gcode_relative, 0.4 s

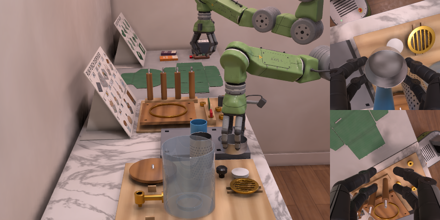R 419 -516 207, 5 6 -100, -77 63 0, 30, tips 18 -23 147, 18 23 146, -18 23 146, -18 -23 146. L 519 247 120, 2 1 -100, 43 90 2, 67, tips 19 44 147, 18 -39 147, -18 -38 146, -18 42 147. Base. Camera 914 1474 697, -14 -93 -35, -99 17 -4

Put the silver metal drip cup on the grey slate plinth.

T1 G91 G1 X0.0 Y-0.4 Z-0.2 A0.0 B0.0 C0.0 S30.5
T2 G91 G1 X-25.8 Y-99.0 Z-13.6 A-0.1 B-0.3 C-13.6 S52.5
